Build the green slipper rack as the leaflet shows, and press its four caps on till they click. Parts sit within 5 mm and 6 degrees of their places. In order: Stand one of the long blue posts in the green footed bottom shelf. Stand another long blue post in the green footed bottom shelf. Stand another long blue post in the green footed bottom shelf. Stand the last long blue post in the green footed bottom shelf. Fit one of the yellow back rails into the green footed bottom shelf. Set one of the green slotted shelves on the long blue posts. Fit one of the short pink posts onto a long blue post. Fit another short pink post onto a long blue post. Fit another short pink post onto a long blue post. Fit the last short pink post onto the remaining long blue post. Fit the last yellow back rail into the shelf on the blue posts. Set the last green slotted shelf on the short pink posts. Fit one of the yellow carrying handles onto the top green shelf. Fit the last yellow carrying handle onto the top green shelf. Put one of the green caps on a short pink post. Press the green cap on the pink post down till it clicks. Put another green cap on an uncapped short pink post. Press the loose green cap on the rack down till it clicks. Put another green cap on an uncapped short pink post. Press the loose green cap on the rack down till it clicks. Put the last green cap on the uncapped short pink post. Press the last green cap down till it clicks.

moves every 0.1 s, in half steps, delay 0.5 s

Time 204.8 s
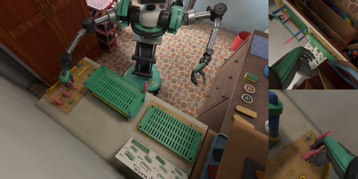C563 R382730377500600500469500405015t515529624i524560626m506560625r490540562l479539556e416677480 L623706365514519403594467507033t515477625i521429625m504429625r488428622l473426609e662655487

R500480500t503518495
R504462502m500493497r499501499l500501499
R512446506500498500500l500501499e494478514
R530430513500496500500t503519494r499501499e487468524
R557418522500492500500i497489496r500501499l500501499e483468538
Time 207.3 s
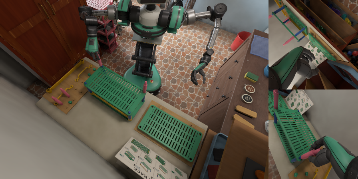C563 R443679400499600500494500400014t515529624i524559626m506559625r490543556l478542551e411663497 L623706365514519403594467507033t515477625i521429625m504429625r488428622l473426609e662655487

R504524502
R500526500
R500522500
hold
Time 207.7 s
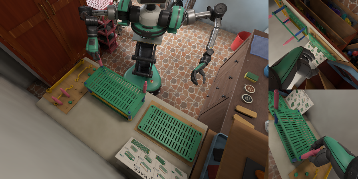C563 R444680401500600500494500400014t515529624i524559626m506559625r490543556l478542551e411663497 L623706365514519403594467507033t515477625i521429625m504429625r488428622l473426609e662655487

R500504500
R500502500
hold
hold
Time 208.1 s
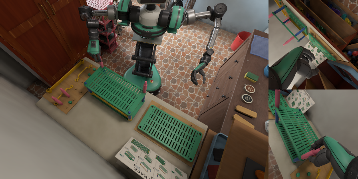C563 R445685401500600500494500400014t515529624i524559626m506559625r490543556l478542551e410664498 L623706365514519403594467507033t515477625i521429625m504429625r488428622l473426609e662655487

Rt502511497i499493497m500496498
Rt500501500i500499500m500499500
Rt500499500i500501500m500501500
Rt500499500i500502500m500502500
Rt500499500i500502500m500503500
Rt500498500i500503500m500503500
Rt500494500i499508500m500508500r500499504l500499503
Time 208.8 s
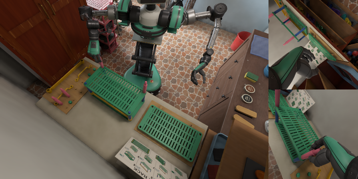C563 R445686401500600500494500400015t515529624i524559625m506559625r490543556l478542551e410665499 L623706365514519403594467507033t515477625i521429625m504429625r488428622l473426609e662655487

Rt500496500
Rt501500500r500498507l501498506
Rr500500504l500499503
R500494500r500501503l500500503
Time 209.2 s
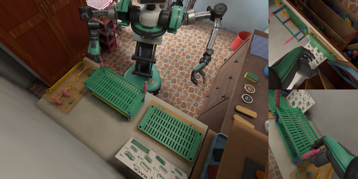C563 R445686401500600500494500400019t515527624i525561626m506561625r490543556l478542551e410665499 L623706365514519403594467507033t515477625i521429625m504429625r488428622l473426609e662655487

R500486500t500501500r500500502l500500502
R500470500
R500452500
R500436500r500499501l501500501
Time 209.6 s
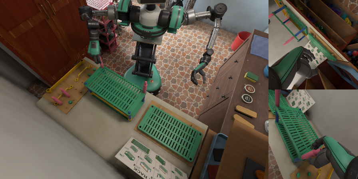C563 R445686401500600500494500400031t515523624i524569626m506569625r490541561l478540555e410665499 L623706365514519403594467507033t515477625i521429625m504429625r488428622l473426609e662655487

R502430500
R502430502r500499501
R500430502r500500501l500499501e509472480 Le500502500
R500442500
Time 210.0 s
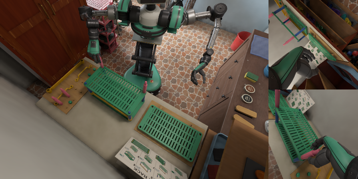C563 R445683401500600500494500400029t515525624i524569626m506569625r490541564l478540558e410664498 L623706365514519403594467507033t515477625i521429625m504429625r488428622l473426609e662655487

R500458500
R500478500
hold
hold
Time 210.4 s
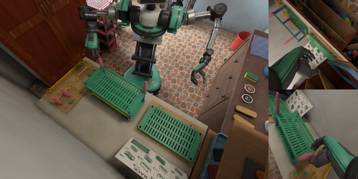C563 R445670401500600500494500400029t515525624i524569626m506569625r490540565l479540559e412661493 L623706365514519403594467507033t515477625i521429625m504429625r488428622l473426609e662655487

hold
B502500499
B506501497
B514502493
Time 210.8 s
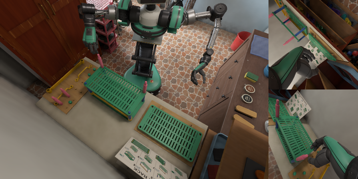C563 R445661401500600500494500400029t515525624i524569626m506569625r490540566l478539560e413657491 L623706365514519403594467507033t515477625i521429625m504429625r488428622l473426609e662655487

B522502489
B529503485
B534503483
B539504480
B542504479
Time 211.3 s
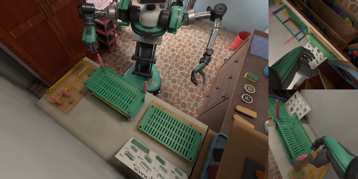C563 R444661401500600500494500400029t515525624i524569626m506569625r490540566l478539560e413657490 L623705364514519403594467507033t515477625i521429625m504429625r488428622l473426609e662655486

B544505477
B544504478
B543504478
B541504480
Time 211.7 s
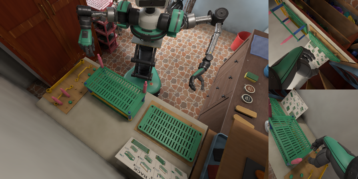C563 R439661394500600500490500401029t515525624i524569626m506569625r490540566l478539560e411657484 L616706350510519402594467503033t515477625i521429625m504429625r488428622l473426609e660655471

B537504481
B531503484
B525503487
B518502491
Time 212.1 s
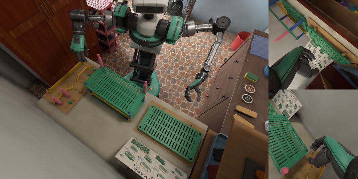C563 R430661383500600500484500401029t515525624i524569626m506569625r490540566l478539560e407657475 L603706329504519402594467497033t515477625i521429625m504429625r488428622l473426609e655655446

R502496506 B511501494
hold
hold
hold
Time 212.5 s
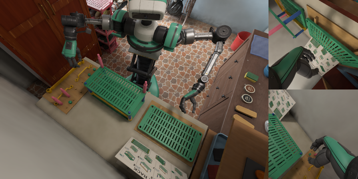C563 R421661373500600500479500402029t515525624i524569626m506569625r490540566l478539560e403657467 L591706310499519402594467492033t515477625i521429625m504429625r488428622l473426609e649655425

hold
hold
hold
hold
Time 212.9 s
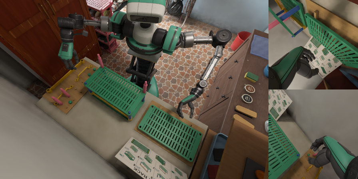C563 R417661371500600500477500403029t515525624i524569626m506569625r490540566l478539560e402657464 L587706304497519402594467491033t515477625i521429625m504429625r488428622l473426609e647655418

hold
R492508500
R478522495t500499500i500501500m500501500
R456544489500502500500
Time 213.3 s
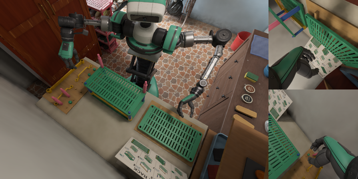C563 R418661371500600500477500403029t515525624i524569626m506569625r490540566l478539560e402657465 L587706305497519402594467491033t515477625i521429625m504429625r488428622l473426609e647655418

R436562484500504500500t500498500i500502500m500502500
R416580482500506500500
R405592479500506500500t500498500i500502500m500502500
R399600479500506500500
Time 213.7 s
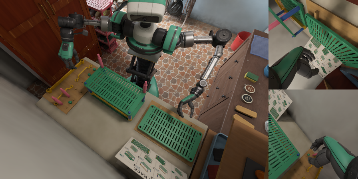C563 R417661371500600500477500403029t515525624i524569626m506569625r490540566l478539560e402657465 L587706305497519402594467491033t515477625i521429625m504429625r488428622l473426609e647655418

R399600477500506502500t500498500i500502500m500502500
R399600477498506502500t500498500
R403598477498506502500t500498500i500502500m500502500e500520490
R412590482t500498500e500514482
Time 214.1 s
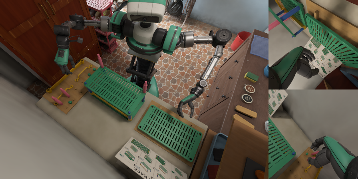C563 R406673368500600500475500403033t515523624i524571626m506571625r490540566l478539560e401661468 L587706304497519402594467491033t515477625i521429625m504429625r488428622l473426609e647655418

R428576484500504502500
R456558489
R482540494
R496520498
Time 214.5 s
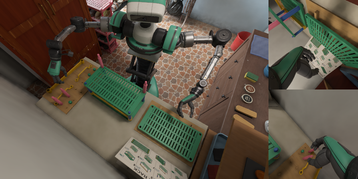C563 R386693364500600500471501404037t515521624i524573626m506573625r490540566l478539560e401667468 L587706304497519402594467491033t515477625i521429625m504429625r488428622l473426609e647655418

hold
hold
hold
R502512500
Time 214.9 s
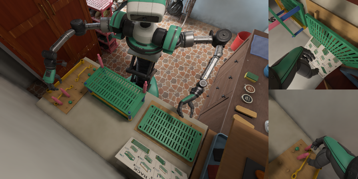C563 R371709361500600501469501405040t515519624i524574626m506574625r490540566l478539560e401670464 L587706304497519402594467491033t515477625i521429625m504429625r488428622l473426609e647655418

R504526498t500501500i500499500m500499500
R504544498
R502554496t500503500i500497500m500498500
R502560498t500505499i500497499m500498499
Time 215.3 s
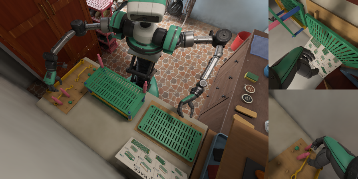C563 R370711361500600500468500405040t515519624i524574626m506574625r490540566l478539560e401671464 L587706304497519402594467491033t515477625i521429625m504429625r488428622l473426609e647655418

R502556498t500502500i500497500m500498500
R500546498t500503500i500498500
R500536500t501509498i499495499m500495499r500500498l500501498
R500520500t500502500i500499500m500499500r500499500l501500500
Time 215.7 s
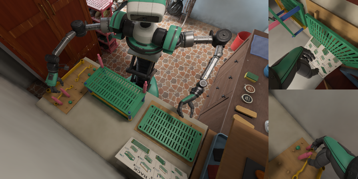C563 R371718360500600500469500405038t515520624i524573626m506573625r490540566l478539560e401672465 L587706304497519402594467491033t515477625i521429625m504429625r488428622l473426609e647655418

Rt500497500i500501500r500500501
Rr500500501l500500501
Rt500500501i500498500m500498500
Rt500503500i500496500m500496500
